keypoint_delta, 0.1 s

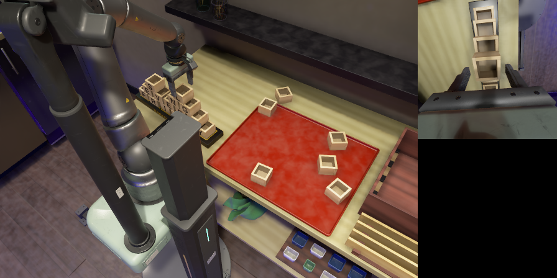R -157 813 944, 0 100 1, -69 1 -73, 74. Base. Camera 1795, -5 76 64, 100 7 0

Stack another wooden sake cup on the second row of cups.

R519471497504501493502499496 B500500500
